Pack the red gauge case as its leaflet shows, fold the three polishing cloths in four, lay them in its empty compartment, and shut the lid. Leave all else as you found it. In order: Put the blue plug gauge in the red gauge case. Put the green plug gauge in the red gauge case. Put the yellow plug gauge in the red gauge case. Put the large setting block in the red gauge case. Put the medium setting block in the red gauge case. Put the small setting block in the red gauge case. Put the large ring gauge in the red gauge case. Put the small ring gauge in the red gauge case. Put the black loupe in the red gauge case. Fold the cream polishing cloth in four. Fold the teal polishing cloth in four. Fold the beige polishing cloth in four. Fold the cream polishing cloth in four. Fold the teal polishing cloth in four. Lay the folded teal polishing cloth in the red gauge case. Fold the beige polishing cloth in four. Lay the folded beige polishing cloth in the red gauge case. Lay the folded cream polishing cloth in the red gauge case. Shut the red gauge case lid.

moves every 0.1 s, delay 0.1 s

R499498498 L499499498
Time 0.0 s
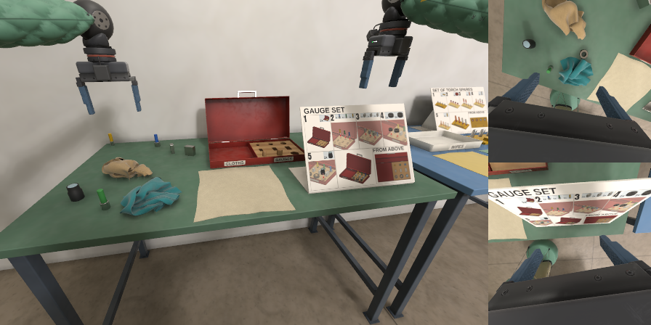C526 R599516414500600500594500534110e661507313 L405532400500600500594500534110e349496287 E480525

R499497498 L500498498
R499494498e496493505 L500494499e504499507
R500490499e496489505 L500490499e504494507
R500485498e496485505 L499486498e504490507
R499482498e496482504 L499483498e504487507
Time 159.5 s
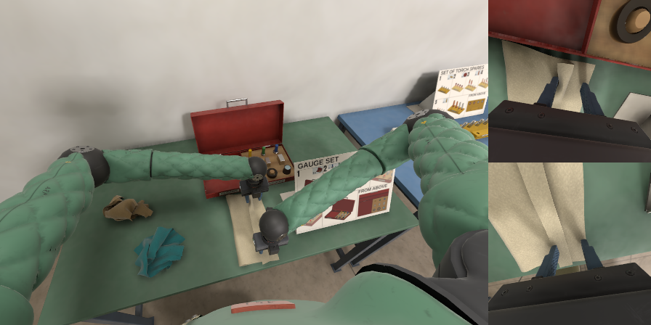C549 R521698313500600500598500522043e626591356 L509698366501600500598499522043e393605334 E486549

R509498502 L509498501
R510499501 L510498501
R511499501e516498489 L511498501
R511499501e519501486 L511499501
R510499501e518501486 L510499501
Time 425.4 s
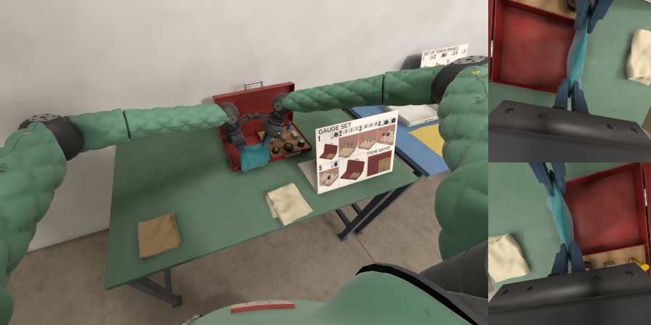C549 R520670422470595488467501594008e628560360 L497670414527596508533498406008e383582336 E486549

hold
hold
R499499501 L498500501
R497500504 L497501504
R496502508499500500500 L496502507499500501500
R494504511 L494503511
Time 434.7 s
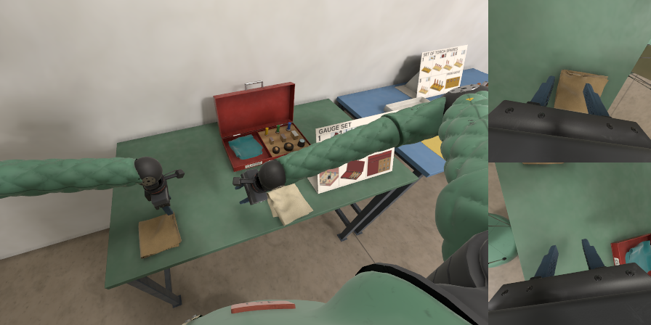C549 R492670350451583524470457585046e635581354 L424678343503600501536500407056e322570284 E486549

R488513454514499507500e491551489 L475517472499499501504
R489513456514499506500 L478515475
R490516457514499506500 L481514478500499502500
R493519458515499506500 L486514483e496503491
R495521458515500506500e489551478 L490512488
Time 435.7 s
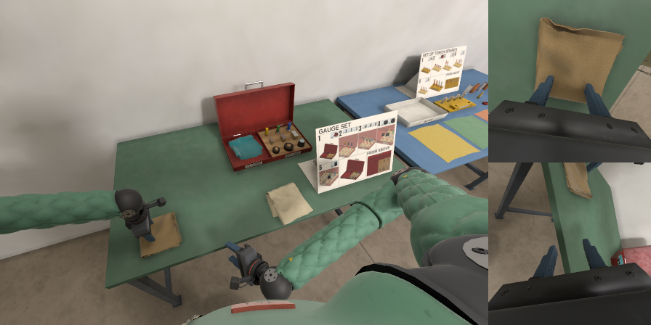C549 R484691307435549559482415550049e625633332 L409693328500600500537500407060e317575271 E486549

R497516484509500503500 L500509498
R497514488507499503500e490514494 L501508500
R498511491506500502500e491510497 L501506500
R499507494505500501500e493507498 L501504500
R500504496503500501500
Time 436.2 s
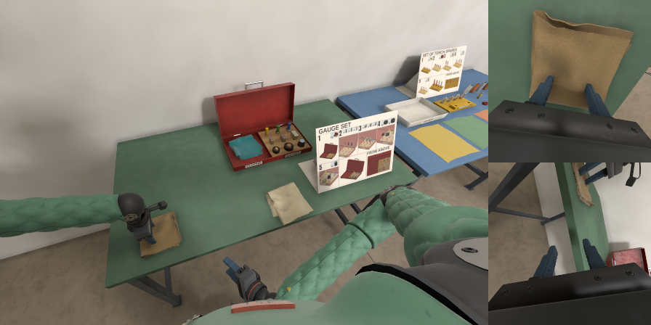C549 R482699300433536565487408537049e620642327 L409698328500600500537500407060e317577272 E486549

L502500498
R501500498
L501499499
hold
hold
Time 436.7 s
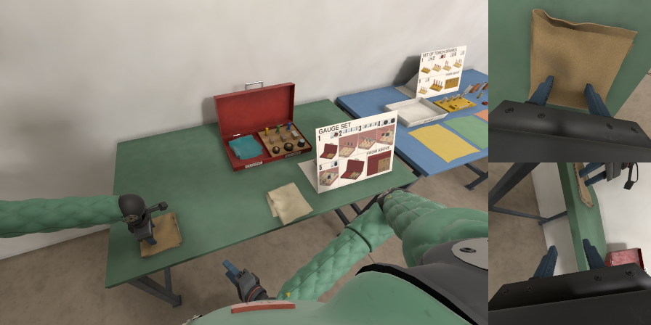C549 R482700299433534566487407536049e620643327 L409699328500600500537500407060e317578272 E486549

hold
R501499500 L502499500
R502500501 L503500501
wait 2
R502499500
hold
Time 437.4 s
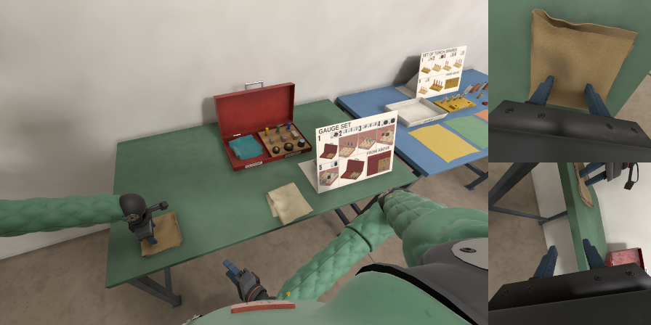C549 R483700300433535566487407536049e620642327 L410699328500600500537500407060e318578273 E486549

hold
L502499499500498500500
L503499498500496500500
L506499497500493500500
L507499497500490500500
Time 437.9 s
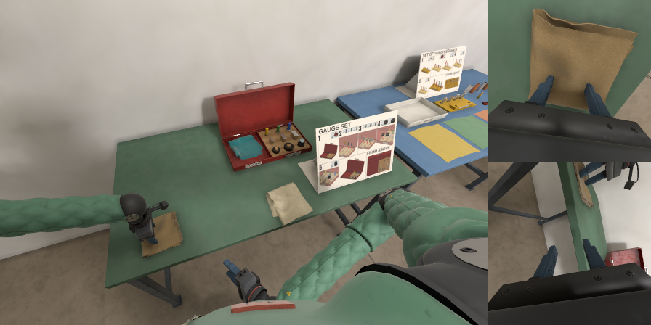C549 R483700300433535566487407536049e620642327 L411699328500600500542500409060e318579273 E486549

L509500497500488500500
L509500496500486500500
L510499495500486500500
L510499496500486500500e503505505
L510500496500485500500
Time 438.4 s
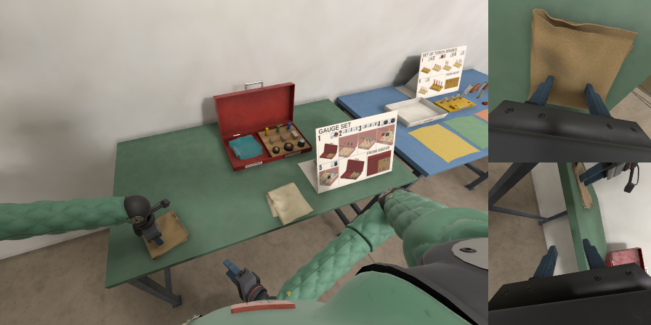C549 R483700300433535566487407536049e620642327 L415699326500600500563500423060e319582273 E486549

L510500496500485500500
L511499496500485500500
L511499496500486500500
L512500496500486500500
L512500496500486500500
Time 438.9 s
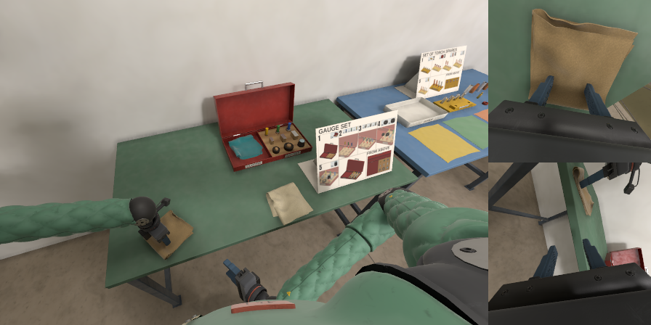C549 R483700300433535566487407536049e620642327 L420699324500600500582500443060e320587274 E486549

L513499497500485500500
L513499497500485500500
L513500497500486500500e506509507
L513500496500486500500e506508507
L513499496500486500500
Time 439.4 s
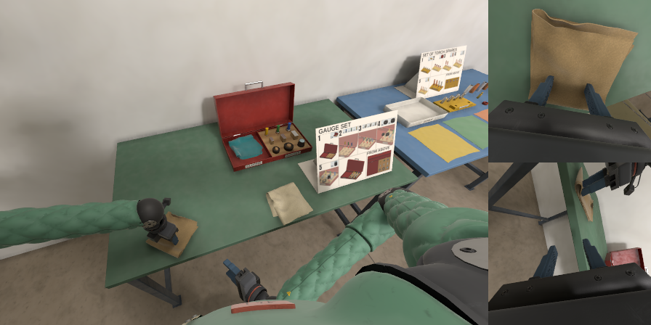C549 R483700300433535566487407536049e620642327 L427699323500600500594500467060e323592275 E486549

L514500496500485500500
L514500497500485500500
R500499499 L515499496500485500500
L516499496500486500500
L518500497500486500500
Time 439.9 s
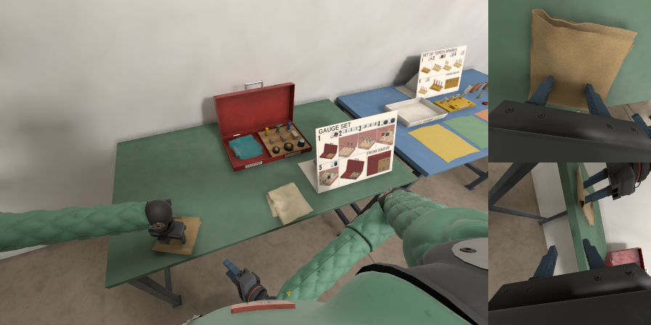C549 R483700300433535566487407536049e620642327 L434699322500600499600500494060e326598277 E486549

L519500497501486500500e511512510
L520499497501487500500
L521500496500487500500
L522500495500487500500
L521499496500489500500
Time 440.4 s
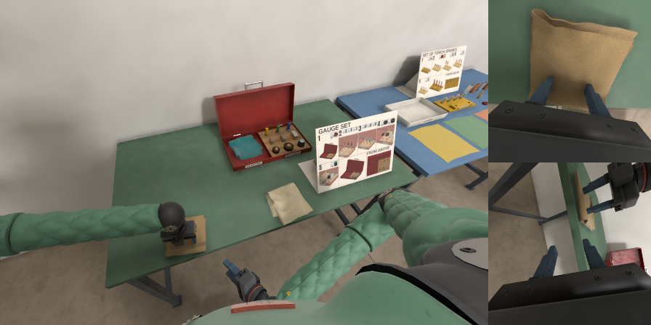C549 R483700300433535566487407536049e620642327 L444699320500600500598500519060e331606281 E486549

L521500496500491500500
L521500496500493500500
L521499496500495500500e514510513
L518499496500497500500
L515500497500498500500
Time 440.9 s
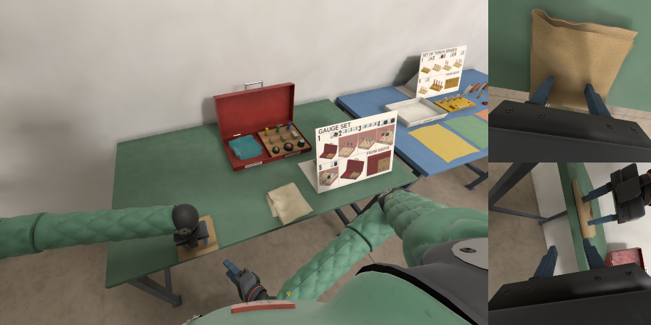C549 R482700300433535566487407536049e620642327 L455699318500600500595500531060e338612286 E486549

L511500497500498500500
L507499498
hold
L501500499
hold
hold
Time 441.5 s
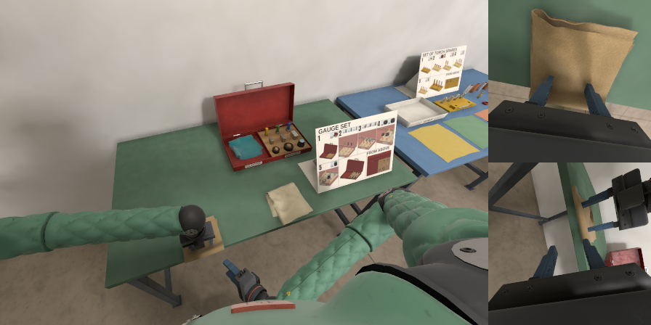C549 R482700300433534566487407536049e620642327 L458699318500600500594500533060e340615288 E486549

L500499498
L500500497501500500500
L501500496
L501499495
hold
hold
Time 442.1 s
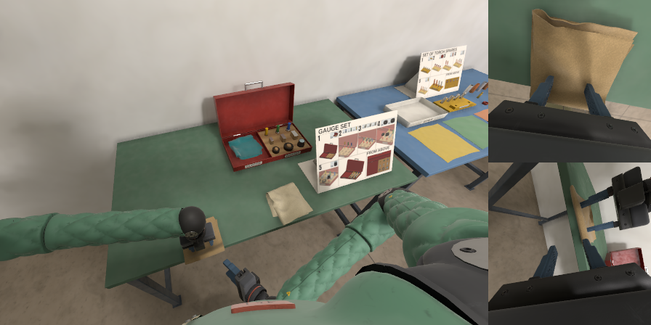C549 R482700300433534566487407536049e620642327 L459699316500600501594500533060e340615287 E486549

hold
L500495499
L500491498500501500497
L500486497502503502500
L499483496503505503500e500490509
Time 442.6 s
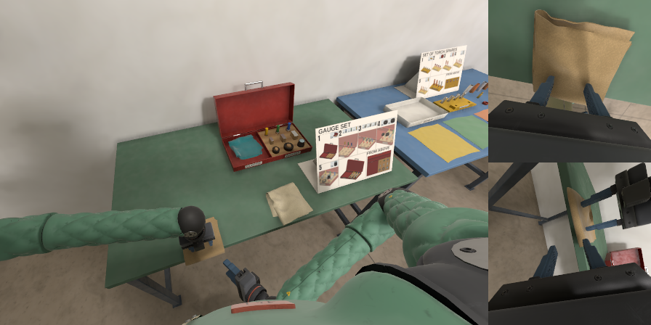C549 R482700300433534566487407536049e620642327 L459696316499600501595501531057e340614287 E486549

L498482495505508505500
L497484494506510507500
L497485493507511507500
L497487493508512508500
L497490492508513508500
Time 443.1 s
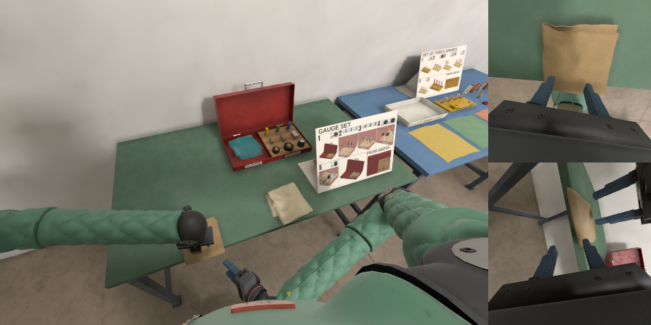C549 R482700300433534566487407536049e620642327 L457688313489598514599509513057e341610293 E486549

L497492492507513508500
L497495491507513508500e507494512
L497498490508512508500e508496512
L497499490508512508500
L498500490508512508500
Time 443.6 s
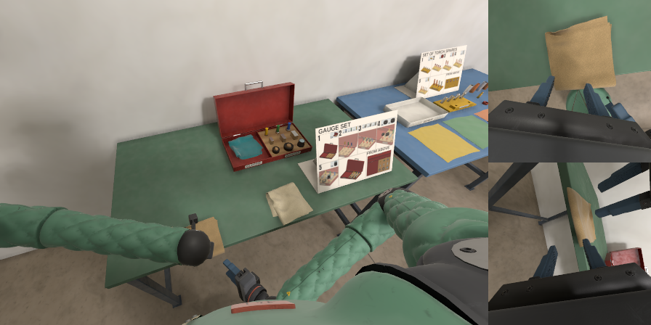C549 R482700300433534566487407536049e620642327 L455686309480593532597524492057e345608298 E486549

L498500489508512508500
L498500489507513508500
L498500490507513508500e510496512
L498500490508512508500e511496514
L498499490508512508500e510499511
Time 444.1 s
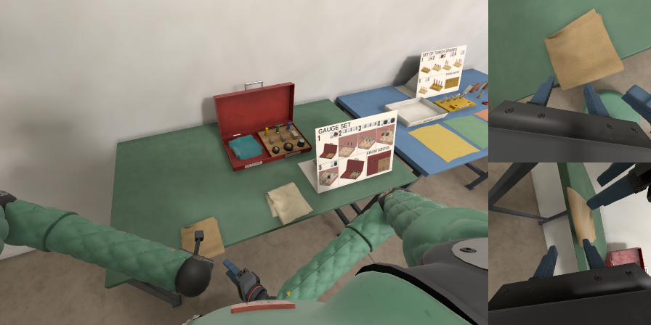C549 R482700300433534566487407536049e620642327 L454686304477583550588540475057e350608304 E486549

L498499490507512508500e506506501
L499500490507512508500e501512493
L499501489508512508500e499514489
L498501490508512508500e497513487
L498501491508513508500e495511487
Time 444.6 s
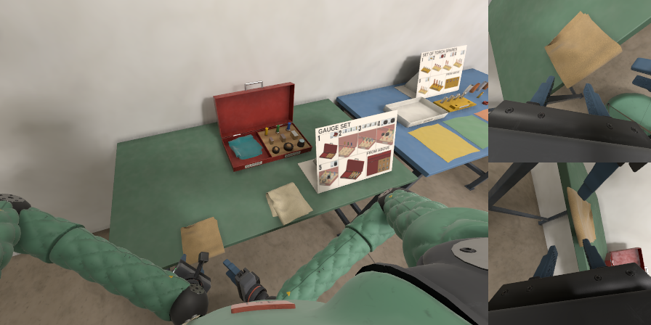C549 R482700300433534566487407536049e620642327 L454687299478572566574557463057e352615301 E486549

L498503491508513508500e494510487
L498504492508512508500e493509486
L498505492508512508500e493508485
L498505493508512507500e492505486
L498506493507512507500e491504485
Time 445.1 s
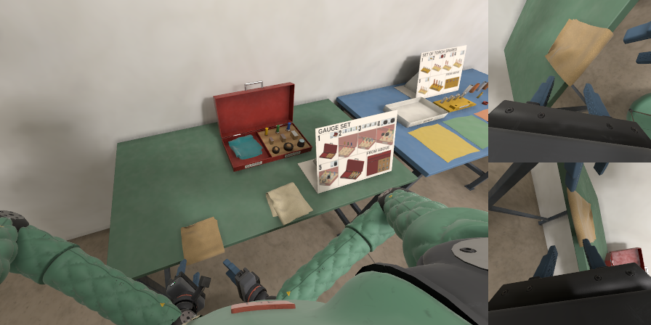C549 R482700300433534566487407536049e620642327 L452689295486558580555572457057e349621294 E486549

L498506492508513508500e490504484
L498506492508513508500e489503483
L499506493507512508500e489502483
R500498500 L499506494508513508500e488501482
R499498501500500500504 L499506496508513507500e487499483
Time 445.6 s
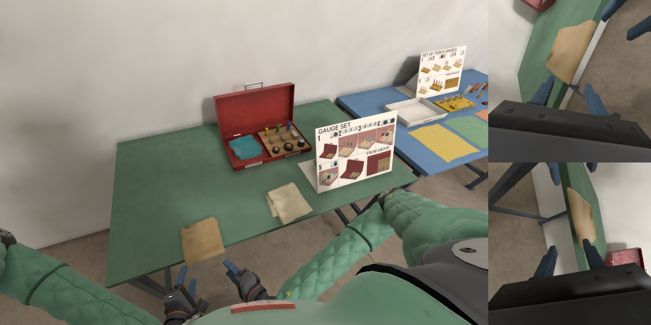C549 R482700300433534566487407536049e620642327 L452693292498545589533585458057e344624284 E486549

R498497504 L499508498507512507500e487498483
R497495507500499501506 L499508502507511507500e488497484
R495494510 L499507508506509506500e487496484
R494495512 L499505511504507505500e486495483
R492496514 L499502514503505503500e487495483
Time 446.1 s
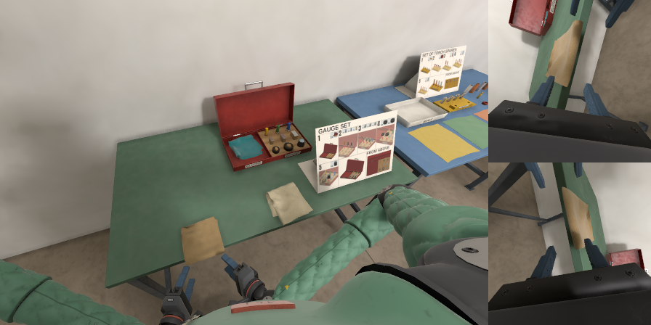C549 R480698305432534565488407536055e619640330 L451697295510535593515592464057e338623275 E486549

R491498515 L498501517e488496483
R490499515 L498500519e489497482
R490499515 L498499518e490498483
R491499514 L499498516e493498487
R493499512 L499499513e495498491
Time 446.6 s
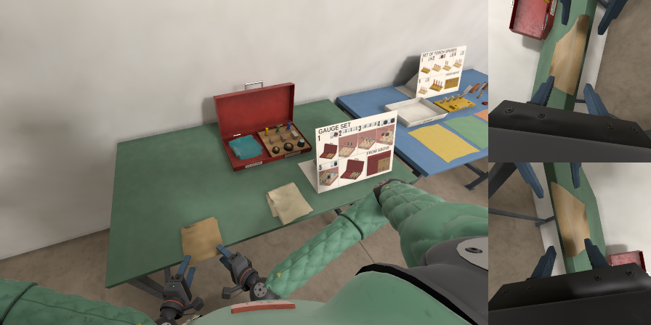C549 R475698313432534565488407536055e616638334 L450698305512534593513593465057e333623265 E486549

R496498508 L500499509e496499492
R497499505 L500499506e496500492
Le497500495
hold
L501499499
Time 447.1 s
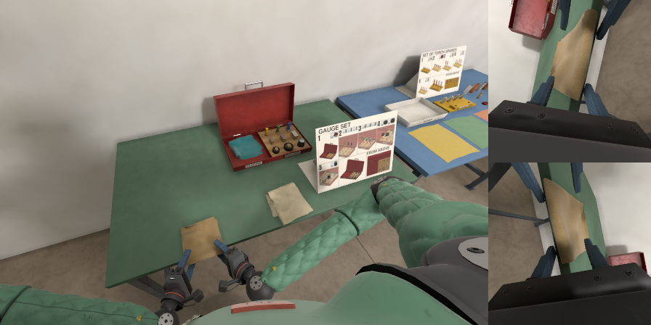C549 R473698316432534565488407536055e615638336 L450698308512534593513593465057e332623262 E486549

hold
L501499500500500500497
R501498499 L501498500e498500497
R501496499500500500494 L501497499e497501491
R502495499 L501495499500501501496e497501489
R502494499501500500492 L501494499500501501492e497500491
R501495499501500500495 L501495499500500500495e498500495
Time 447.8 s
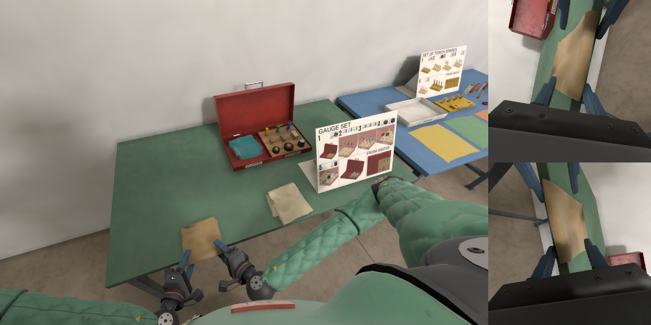C549 R474696316432534565488407536048e616637336 L450697308512534593512593464046e330624257 E486549

R501495499500500500492 L502496498500500500493
L502497498
R501498498500500500493 L501497498501500500494
L501498498
R501499497500500500494 L501499498500500500494
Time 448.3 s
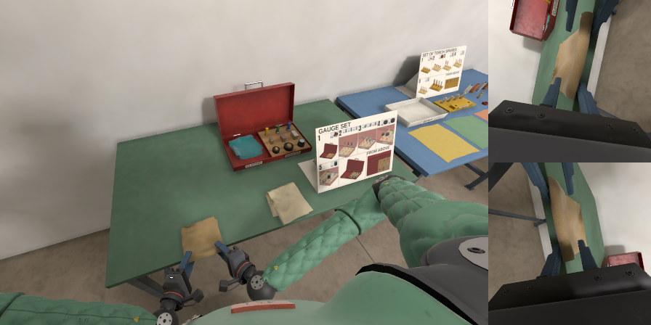C549 R474695316432534565487407535032e616637336 L450695307512534593512593465033e330624256 E486549

R502500497 L501500498
L501500498500500501497
R501500498 L502500498
R501500498 L502500498500500500500
R501500499
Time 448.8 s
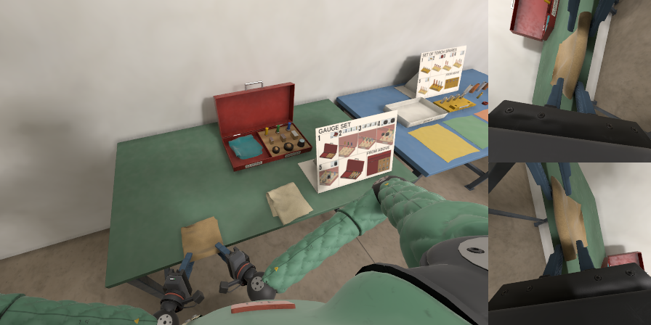C549 R474695315432534565487407535027e616638335 L451696307512534593512593465024e331624256 E486549

R501499500501500500497 L500499499
R501499499
hold
hold
hold
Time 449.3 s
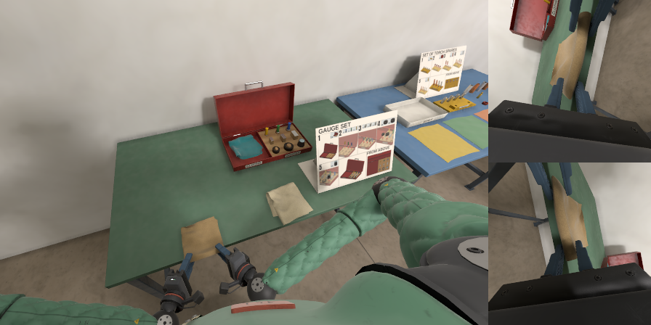C549 R474696315432534565487407535024e616638335 L450696307512534593512593464024e330624256 E486549

R500499500500500500495 L501499499500500500494
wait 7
R501499499
hold
hold
hold
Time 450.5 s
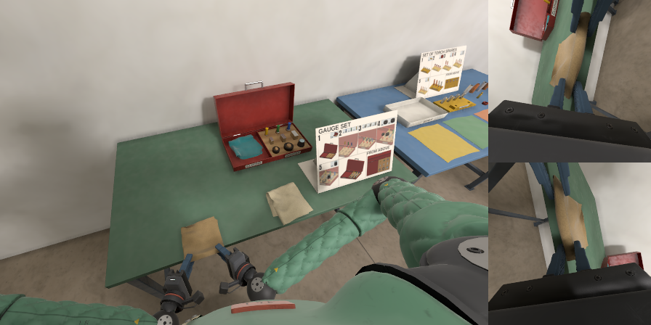C549 R474696315432534565487407535019e616638335 L450696307512534593512593464018e330624256 E486549

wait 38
R501499499500500501492 L501499500500500500492
hold
R501499499500500500500
hold
hold
hold
R501499500500500500495 L501499499500500500496
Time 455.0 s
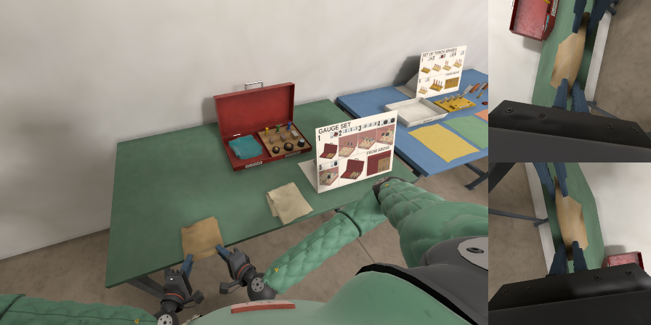C549 R474696315432534565488407535013e616638335 L450696307512534593512593464010e330624256 E486549

hold
L501499499500500500497
hold
hold
R500498499500500500495
hold
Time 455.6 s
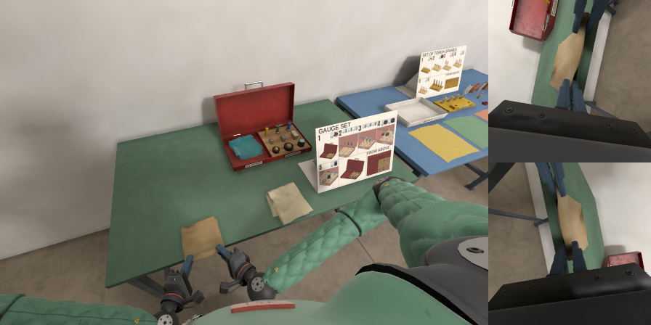C549 R474696315432534565487407535010e616638335 L451696307512534593513592464004e330624256 E486549

R501499499
hold
R501499499
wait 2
R501496500498500500500 L500495499499500500500
R501492500496500499500e500492507 L500492500497500499500
R501487501493500497500e500488510 L501487502493500498500
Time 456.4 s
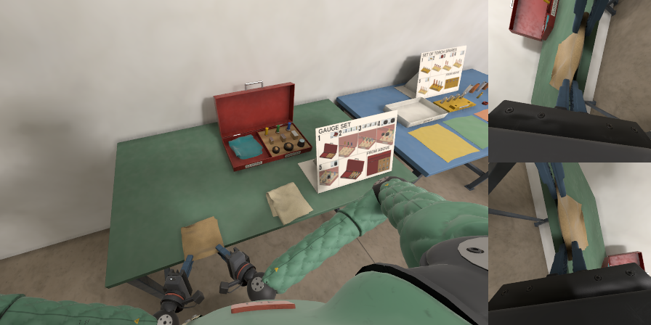C549 R474695315432536565487408537010e616636336 L450695307512536593513592463004e330623256 E486549

R501484503490501496500e502485512 L502482503490500497500
R501479506487501496500e504479516 L502478505487500496500
R502475508485500495500e505473520 L501475508485500495500
R502474511484500495500e505469522 L502474510484500494500
R502474514484500495500e504465524 L503473513484500494500
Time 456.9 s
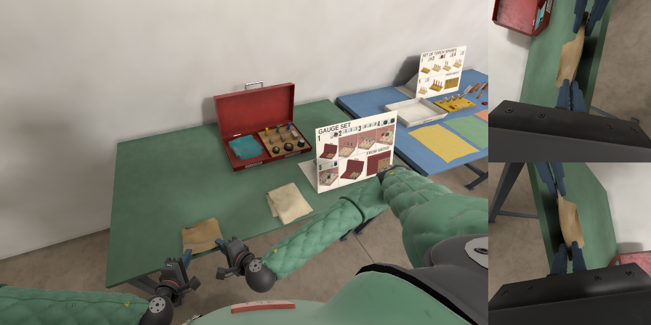C549 R475685318436554555481420557010e619625344 L451685310516554583519580444004e324612259 E486549

R503475516485500494500 L504474516484500495500
R505476517485500494500 L505476517485500495500
R506476519485500495500 L506477519486500495500e498468527
R507478521487500495500 L507479521486500496500e500468530
R508480522488500495500 L508479522486500497500e503469530
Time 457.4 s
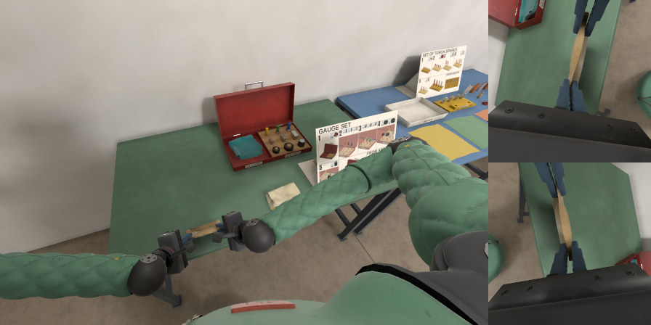C549 R477672328443573537474441577010e622604355 L453672319522573565527559424004e322596271 E486549

R509481522488500495500 L508480522487499497500e504470529
R510482524488501495500 L510482523488499496500
R511484525489501495500 L512484524488500497500
R513486526490500495500 L513486525489500498500
R515488526491500496500 L515488526490499498500
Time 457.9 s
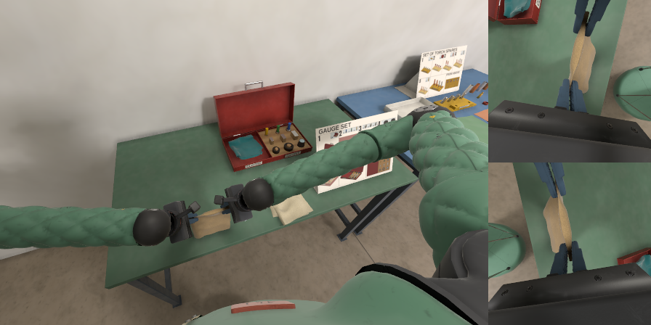C549 R481663341450584520470462587010e627583359 L458663332526585547530539413004e326583286 E486549

R515490525492501496500 L515490526491499498500
R515490526492501496500 L515490526491500498500e516481530
R513491523493500496500 L514491522492500498500e515482527
R511493518495500497500 L511492518494500499500
R509494513496500497500e501484502 L508494513496500499500
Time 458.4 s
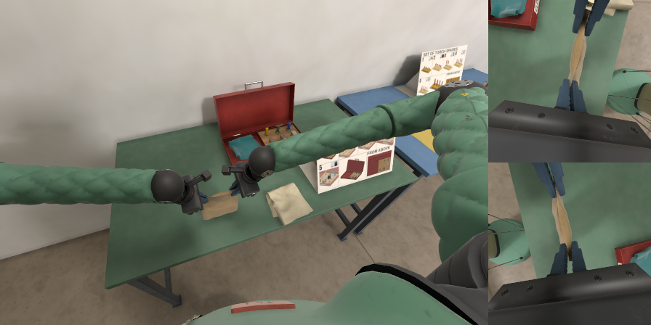C549 R489658354456590508468477592010e632569358 L465658345528590533532523408004e333574299 E486549

R505495508e498488503 L505496508497500499500
R501497503499500499500 L501497503
hold
hold
hold
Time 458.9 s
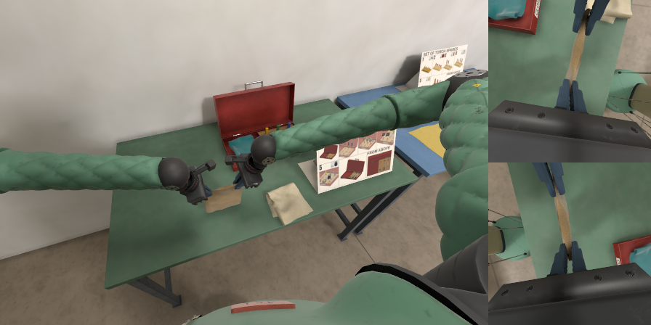C549 R491657357458591504468481593010e633566358 L467657349529591530532520407004e334573301 E486549

hold
hold
R499499498 L499499498
R498499497
L499499498
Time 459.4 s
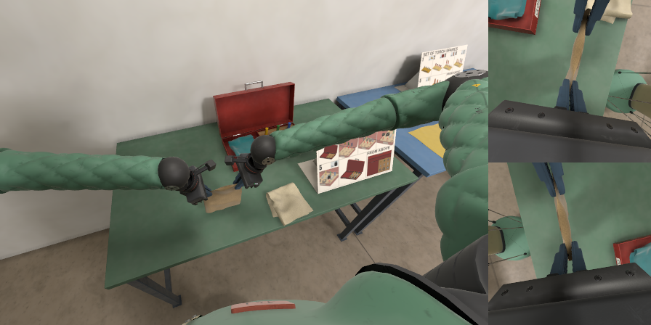C549 R491657357458591504468481593010e632566358 L467657349529591530532520407004e334573301 E486549

L499499498
hold
hold
hold
hold
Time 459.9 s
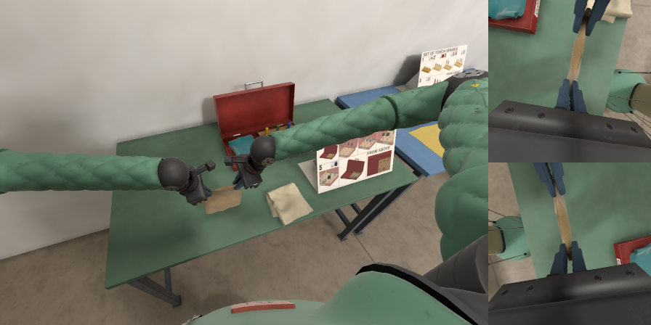C549 R490657357458591504468481593010e632566358 L467657349529591530532520407004e334573301 E486549

hold
hold
hold
hold
hold
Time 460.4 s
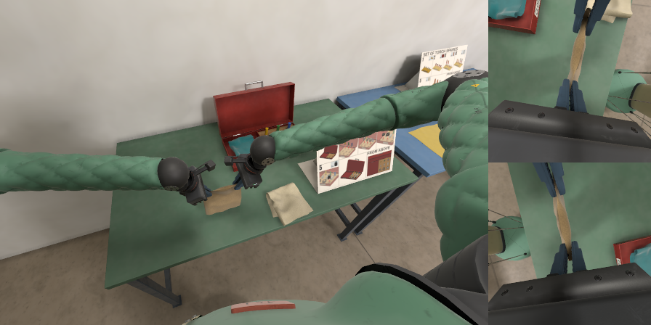C549 R490657357458591504468481593010e632566358 L467657349529591530532520407004e334573301 E486549

R503499502 L502499502499500500500
R506499506 L506500506
R511500512499500499500 L512500512498500500500
R515500517498500499500 L516500517498500500500
R520500523497500498500 L520500523497499500500
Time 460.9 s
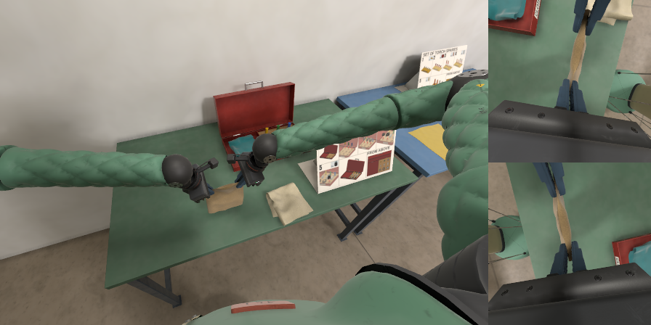C549 R494658361459591503468482593010e636565356 L470658353529592528532518407004e339573307 E486549

R524500527497500498500 L523501526496499499500e526499527
R525500528497500498500 L524500527496500499500e529498528
R525500528497500498500 L525500528496500499500e529499527
R523500528497500498500 L524500527496500500500
R522500529498500498500 L522500528497500500500
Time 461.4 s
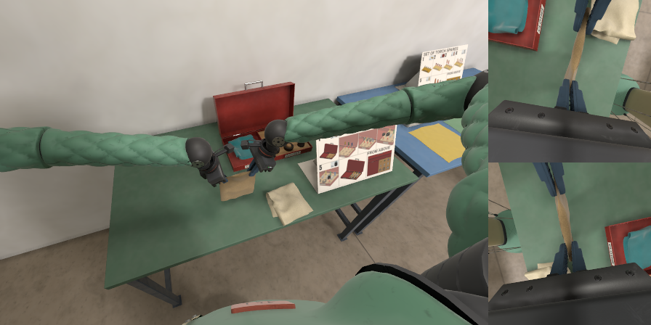C549 R507659376462592497467489594010e642560351 L483659368530593521533511406004e353572320 E486549

R520501529498500498500 L520501529497500499500
R518502530498500497500e495499504 L518502531496500499500
R515503532498500497500e492499507 L515503532497500500500
R512504533498501497500e489502509 L512504533497499500500
R511504535498501498500e486503511 L511505534497499500500
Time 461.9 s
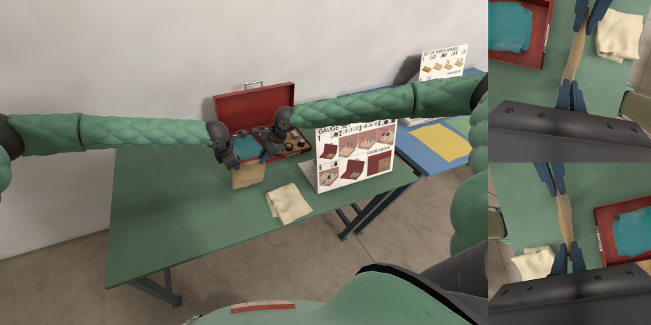C549 R517661393466594493467495594010e642559351 L493661385530594515533504406004e366573330 E486549

R509504533498500498500 L509505533497500501500
R507504532498500498500 L506505531497500501500
R504504531499500498500 L504504530e525508512
R500505529 L500504528498500501500e522506510
R497504526500500499500 L497504527e521507509
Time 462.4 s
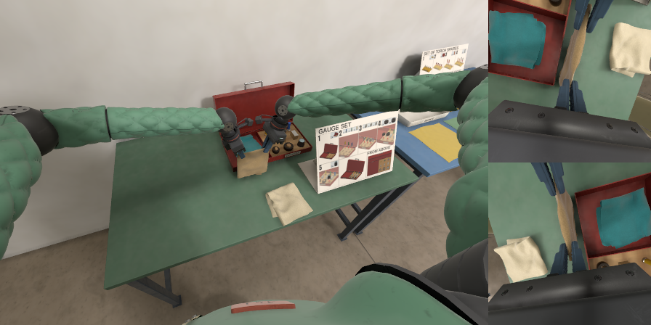C549 R520664411469594489467500594010e635561355 L497664402528595510533500406004e377575335 E486549

R495503522 L496503523499500501500
R496503518500500499500 L496503517499500501500
R497502512 L496501512
R498500507500500500500 L497500507
R499498502
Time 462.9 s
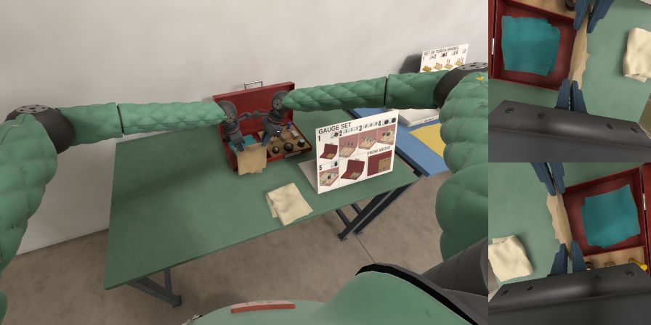C549 R519666421470595488467501594010e630563358 L495667413527596507533498406004e382577337 E486549

R499498500
hold
L499499499
hold
hold
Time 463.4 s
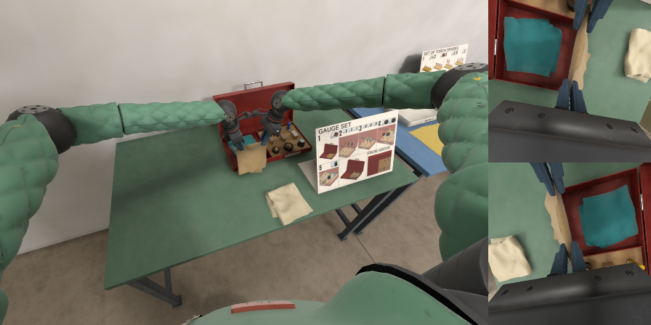C549 R519666422470595488467501594010e629563359 L495667414527596508533498406004e382577337 E486549

hold
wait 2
R499497499
R499496499 L500497499500500499500
R499496499 L500496499501500497500
R500496499 L499496499502500495500
